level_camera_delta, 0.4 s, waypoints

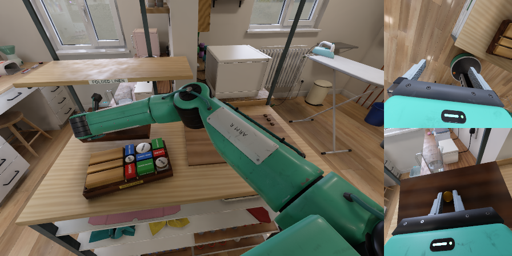R -350 421 587, -2 48 88, 100 -4 5, 25. L -578 273 168, 0 100 0, 92 0 38, 110. Base. Head -23 39. Camera 540, 0 63 77, 100 0 0

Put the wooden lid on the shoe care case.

R541459435478488492491 L501499500500500500500 B500500500
